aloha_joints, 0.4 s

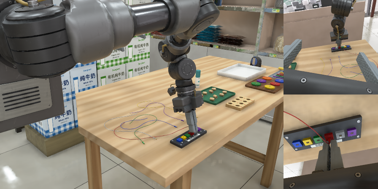R joints 99 5 -132 78 -68 10 -112, 579 -199 37, 2 -30 -95, 100 6 0, 3. L joints 79 46 -79 77 -30 56 -139, 620 179 279, 0 -99 -16, -94 6 -34, 110. Torso joints 697. Camera -103 -704 479, 62 70 -36, 75 -66 0
[1.373, 0.810, -1.387, 1.348, -0.516, 0.970, -2.429, 1.00, 1.720, 0.079, -2.298, 1.359, -1.189, 0.181, -1.948, 0.03, 0.697]

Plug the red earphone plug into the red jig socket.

[1.373, 0.809, -1.387, 1.348, -0.516, 0.970, -2.429, 1.00, 1.719, 0.078, -2.298, 1.357, -1.190, 0.182, -1.949, 0.20, 0.697]
